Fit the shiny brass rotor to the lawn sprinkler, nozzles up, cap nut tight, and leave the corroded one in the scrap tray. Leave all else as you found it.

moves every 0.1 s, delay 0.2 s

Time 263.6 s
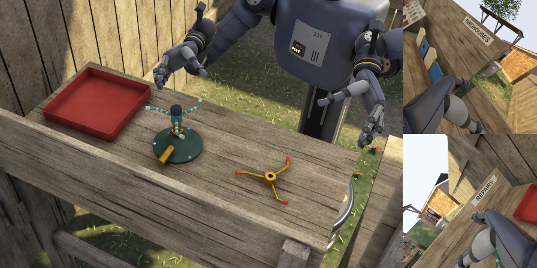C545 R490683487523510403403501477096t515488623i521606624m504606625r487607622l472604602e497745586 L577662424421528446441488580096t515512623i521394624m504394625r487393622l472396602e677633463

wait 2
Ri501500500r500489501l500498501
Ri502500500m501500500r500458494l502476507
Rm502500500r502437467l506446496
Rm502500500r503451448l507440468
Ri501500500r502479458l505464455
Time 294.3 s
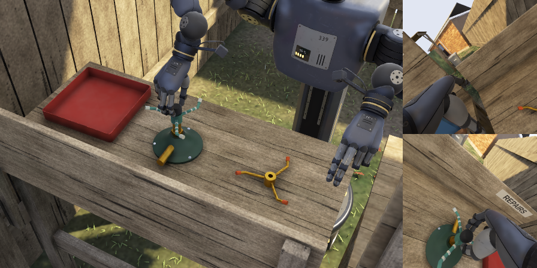C545 R485706482500600500430500429034t515522625i524572625m507572625r490540566l478539560e478637572 L581693418481595476548531582096t515512623i523394624m506394625r490460566l479461560e681676445

R502500500500553500500
R501500500500553500500e522492454
R500501500500553499500
R500501500500553499500e519501461
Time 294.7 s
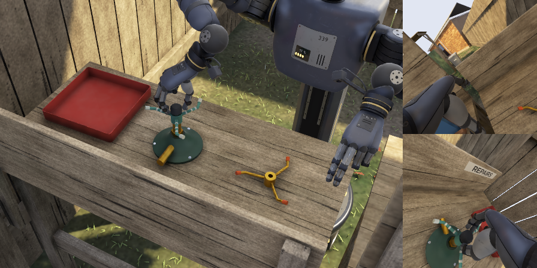C545 R486706482500600499400500500034t515522625i524572625m507572625r490540566l478539560e485635552 L582693418481595476548531582096t515512623i523394624m506394625r490460566l479461560e681676445

R500501500501548500500e519500468
R501500500501528500500
R501500501500509500500
hold
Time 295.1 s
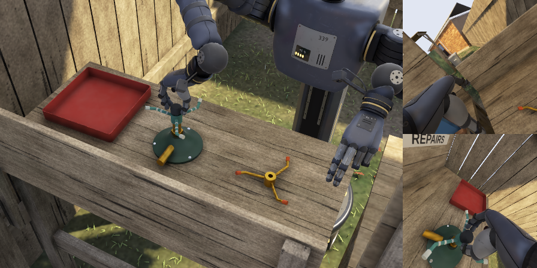C545 R485706482500600500425500566034t515522625i524572625m507572625r490540566l478539560e492635539 L581694418481595476548531582096t515512623i523394624m506394625r490460566l479461560e681676445

hold
hold
Rt500502500i500499500m499499500
Rt500506500i500495500m499495500
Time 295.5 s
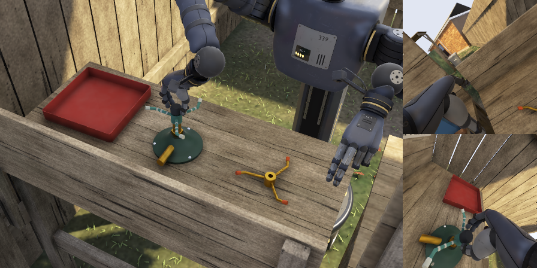C545 R486706482500600500427500569034t515522625i524572625m507572625r490540566l478539560e491635540 L581693418481595476548531582096t515512623i523394624m506394625r490460566l479461560e681676445

R500499500500499500500i500495500m500495500
Rt500501500i500494500m500495500
R500500500500498500500i500499500m500495500
R500500500500494500500t500510498i499496499m500497499
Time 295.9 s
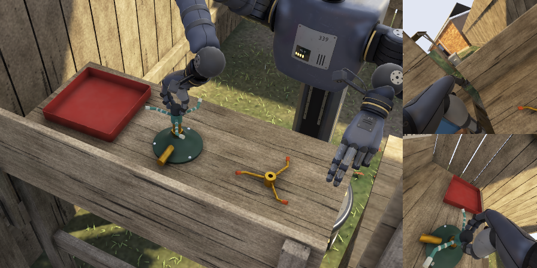C545 R486706482500600500427500568028t515525625i524568626m506567625r490540566l478539560e491635540 L582693418481595476548531582096t515512623i523394624m506394625r490460566l479461560e681676445

R500500500500488500500t502526492i498489497m500491496r500500498l501501498
R500500500500472500500t503536485i498483494m499486493r500500497
R499500500500457500500t502529490i498486496m499488495r500500497l501500497e488494529
R499499500500450500500i498485495r500500497l501500497
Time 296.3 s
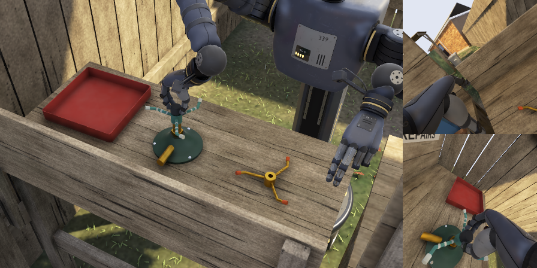C545 R486706482500600500417500556024t515527624i523567626m506566625r490541565l479539558e490635543 L582693418481595476548531582096t515512623i523394624m506394625r490460566l479461560e681676445

R499499501500449500500t503529489m500487495r500500497e473512542
R499500500500449500500r500500497l500500498
R500500500500449500500r500500497l500500498
R500499500500448500500t503533486i498483494m500486494l500500498e479521547
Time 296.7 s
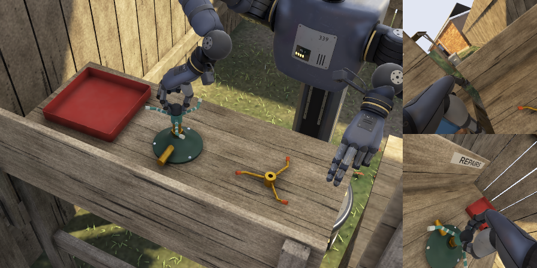C545 R486706482500600500401500485023t515527624i523566625m505565625r490540561l479539555e480638560 L582693418481595476548531582096t515512623i523394624m506394625r490460566l479461560e681676445

R500499500500449500500t503535485i498482493m500485493r500501497l500501498
R500499500500451500500t504536484i498481493m500484492
R500500500500454500500t504537483i498480493m500483492l500501499e489524529
R500499500500456500500i497480493r500501499l500501499
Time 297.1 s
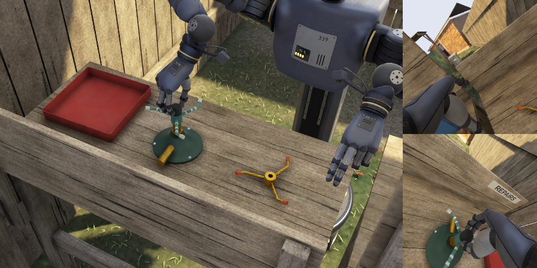C545 R486706482500600500439500421023t515528624i524567625m505565625r490541558l479540552e471649579 L581693418481595476548531582096t515512623i523394624m506394625r490460566l479461560e681676445

R501499500500457500500
R501499500500458500500
R501499500500458500500r499501499
R501500500500457500500
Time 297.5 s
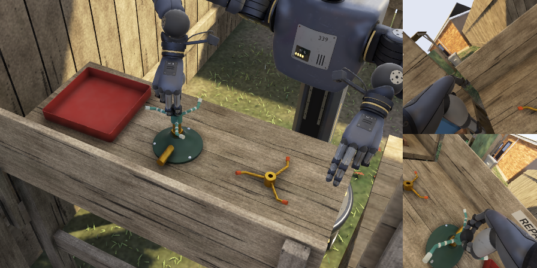C545 R485706482500600500500500400023t516528624i524567625m505565625r490542557l478541551e468658584 L581693418481595476548531582096t515512623i523394624m506394625r490460566l479461560e681676445

R501499500500453500500
R501498500500450500500
R501498500500448500500e501506461
R501497501500448500500
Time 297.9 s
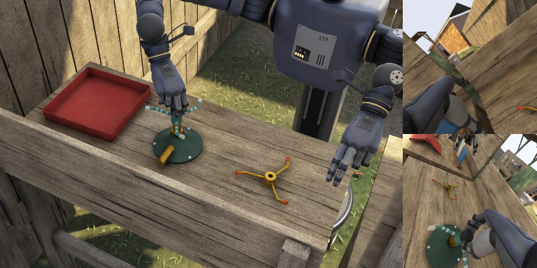C545 R485706482500600501562500422023t516528624i524567625m505565625r490542556l478541551e466664575 L581693418481595476548531582096t515512623i523394624m506394625r490460566l479461560e681676445

R501498500500448500500t502536484i497479493e508502452
R501499500500448500500
R501499500500448501500e516497452
R500499501500450501500
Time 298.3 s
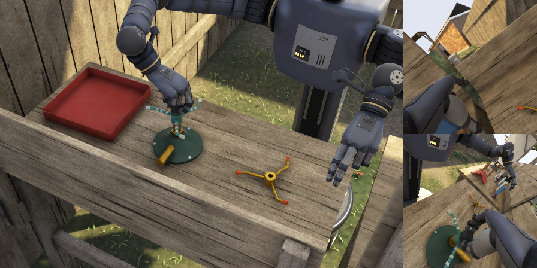C545 R486705482500600500599500488023t516528624i524567625m505565625r490542556l478541551e469666555 L581693418481595476548531582096t515512623i523394624m506394625r490460566l479461560e681676445

R500498501501466501500
R500499500501486501500
hold
hold
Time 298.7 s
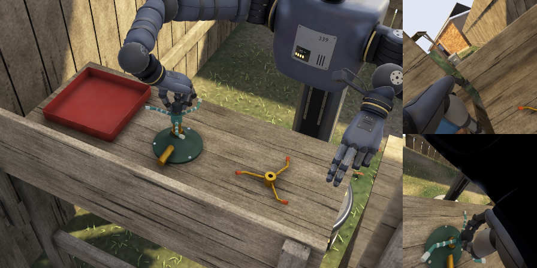C545 R486704482501600500589499546023t516528624i524567625m505565625r490542556l478541551e474665543 L582694417481595476548531582096t515512623i523394624m506394625r490460566l479461560e681676445

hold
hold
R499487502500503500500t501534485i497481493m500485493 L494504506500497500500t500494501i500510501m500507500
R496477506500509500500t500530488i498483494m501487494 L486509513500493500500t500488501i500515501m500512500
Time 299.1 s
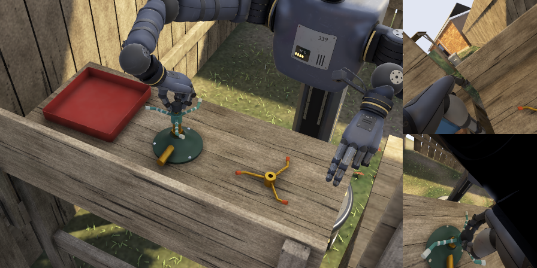C545 R486704482500600500589500546023t516528624i524567625m505565625r490542556l478541551e475665543 L581693418481595476548531582096t515512623i523394624m506394625r490460566l479461560e681676445

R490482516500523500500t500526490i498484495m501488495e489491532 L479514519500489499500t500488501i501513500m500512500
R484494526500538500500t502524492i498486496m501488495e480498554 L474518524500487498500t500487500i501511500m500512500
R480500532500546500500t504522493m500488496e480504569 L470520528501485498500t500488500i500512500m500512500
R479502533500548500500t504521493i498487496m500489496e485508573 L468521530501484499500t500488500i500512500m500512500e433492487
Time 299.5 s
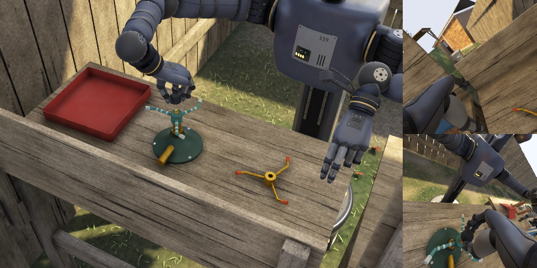C545 R483697486500600500597500523023t512529624i524566625m506566625r490542556l478541551e470663555 L575698423484595474537530588077t515500624i524410625m506406625r490460566l479461560e666675439

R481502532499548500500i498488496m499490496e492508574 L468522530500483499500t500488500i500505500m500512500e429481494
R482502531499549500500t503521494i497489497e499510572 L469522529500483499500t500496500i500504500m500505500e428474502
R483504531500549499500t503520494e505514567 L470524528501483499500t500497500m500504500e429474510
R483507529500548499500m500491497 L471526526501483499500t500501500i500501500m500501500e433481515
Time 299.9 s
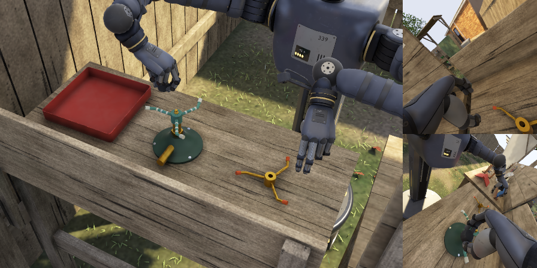C545 R474698500499600500588501453023t513528624i525566625m506566625r490542556l478541551e466666587 L561708436493596472516529594048t515485624i524422625m506422625r490460566l479461560e636668435

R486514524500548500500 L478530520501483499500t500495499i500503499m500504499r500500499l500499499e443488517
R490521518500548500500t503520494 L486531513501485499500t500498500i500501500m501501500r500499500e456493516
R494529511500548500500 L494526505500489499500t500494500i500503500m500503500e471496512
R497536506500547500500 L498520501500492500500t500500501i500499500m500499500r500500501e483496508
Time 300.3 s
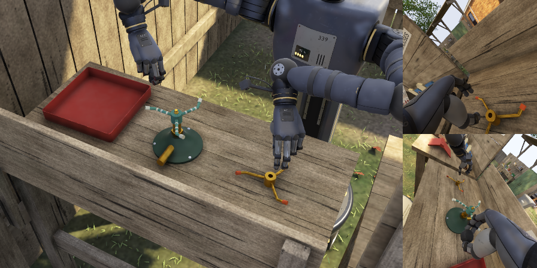C545 R467703512500600500534500406023t514528624i524567625m506566625r490542556l478541551e471675610 L551720446502596472492528596042t515482624i524425625m506425625r490460565l479461559e612662442

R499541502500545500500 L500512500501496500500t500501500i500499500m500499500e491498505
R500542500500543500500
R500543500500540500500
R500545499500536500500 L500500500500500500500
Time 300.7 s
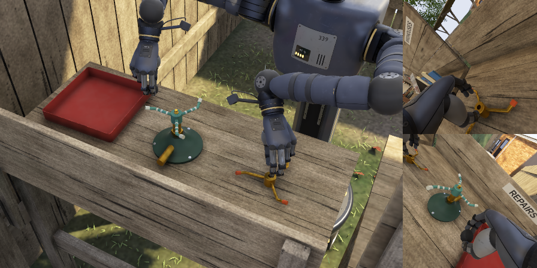C545 R466720514500600500467500406023t515528624i524567625m506565625r490542556l478541551e473680616 L550727447505596473482528594042t515481625i524425625m506425625r490460566l478461559e607661444

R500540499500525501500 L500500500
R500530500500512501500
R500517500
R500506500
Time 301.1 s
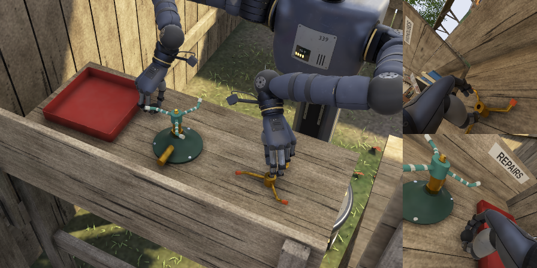C545 R466738514500600500429500429023t515528624i524567625m506565625r490542556l478541551e470680611 L550727447505596473482528594043t515482624i524425625m506425625r490460566l478461559e607662444

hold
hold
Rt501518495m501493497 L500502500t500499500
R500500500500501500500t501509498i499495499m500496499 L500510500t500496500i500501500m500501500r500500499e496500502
